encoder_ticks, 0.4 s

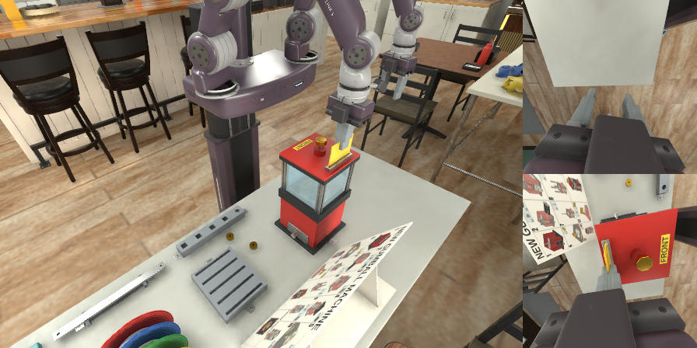R joints -17 24 18 102 0 37 108, 428 -77 380, -1 -1 -100, -100 2 1, 2. L joints 23 7 35 107 0 31 -126, 355 314 372, 0 0 -100, -97 22 0, 50. Torso joints 881. Base. Camera 721 -618 772, -57 51 -64, 68 73 -2
1856,2317,2253,3203,2045,2473,3281,2,2310,2127,2448,3267,2052,2398,611,50,881,0,0,2048

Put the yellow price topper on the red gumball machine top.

1856,2326,2261,3203,2045,2455,3281,0,2310,2127,2448,3268,2052,2398,611,50,881,0,0,2048
